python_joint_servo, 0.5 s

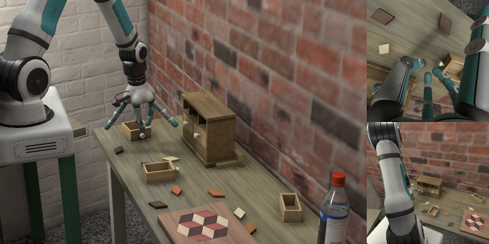R joints -38 30 121 -6 24 -23, 436 284 817, 11 3 -99, 40 91 7, 20, tips 0 -18 147, 112 -36 130, 11 14 147, -10 15 147, -112 -36 130. Torso joints 647. Base. Camera 19 -1410 1579, 29 87 -40, 95 -31 0
arm.servo_j([-0.666, 0.522, 2.103, -0.099, 0.411, -0.396])
arm.gripper.move(0.020)
arm.move_thumb(0.000, -0.018, 0.147)
arm.move_index(0.112, -0.036, 0.130)
arm.move_middle(0.011, 0.014, 0.147)
arm.move_ring(-0.010, 0.015, 0.147)
arm.move_little(-0.112, -0.036, 0.130)
torso.move(0.647)
base.move(0.000, 0.000, 0.000)

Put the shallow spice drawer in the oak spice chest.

arm.servo_j([-0.736, 0.656, 1.860, 0.006, 0.620, -0.983])
arm.gripper.move(0.021)
arm.move_thumb(0.000, -0.019, 0.147)
arm.move_index(0.113, -0.037, 0.129)
arm.move_middle(0.010, 0.014, 0.147)
arm.move_ring(-0.011, 0.015, 0.147)
arm.move_little(-0.113, -0.037, 0.129)
